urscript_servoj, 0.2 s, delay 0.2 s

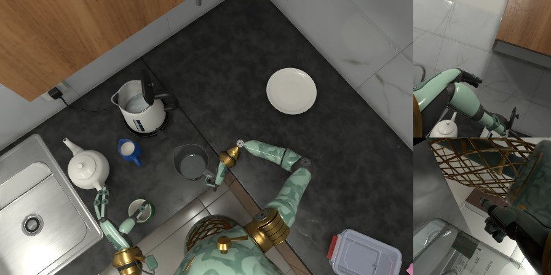R joints 21 66 136 104 -45 -65 -172, 310 -124 79, 47 78 -41, -87 50 -5, 0, tips 55 81 66, 19 38 53, 4 39 47. L joints 170 50 67 143 65 60 -19, 347 54 456, 57 -75 -32, -82 -51 -26, 81, tips 13 10 103, 18 -89 104, 3 -89 105. Torso joints 725. Camera 203 -71 1191, 19 -14 -97, -61 -79 0
servoj([0.3737, 1.1544, 2.3734, 1.8161, -0.7837, -1.1409, -3.0103]) # right
rq_move(255) # right
set_thumb([0.055, 0.081, 0.066]) # right
set_index([0.019, 0.038, 0.053]) # right
set_middle([0.004, 0.039, 0.047]) # right
servoj([2.9740, 0.8804, 1.1698, 2.4983, 1.1340, 1.0433, -0.3267]) # left
rq_move(0) # left
set_thumb([0.013, 0.010, 0.103]) # left
set_index([0.018, -0.089, 0.104]) # left
set_middle([0.003, -0.089, 0.105]) # left
set_torso([0.725])

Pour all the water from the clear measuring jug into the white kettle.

servoj([0.4719, 1.2531, 2.3224, 1.9178, -0.7153, -1.0983, -2.9743]) # right
set_thumb([0.054, 0.080, 0.067]) # right
set_index([0.019, 0.040, 0.048]) # right
set_middle([0.004, 0.042, 0.044]) # right
servoj([2.9753, 0.8823, 1.1701, 2.5006, 1.1346, 1.0440, -0.3265]) # left
